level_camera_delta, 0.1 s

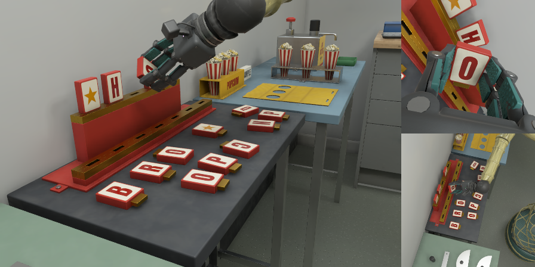R -101 140 751, -74 54 41, -5 -65 76, 49. Camera 320, -1 35 94, 100 2 0

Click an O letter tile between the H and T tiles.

R493496520490508515490
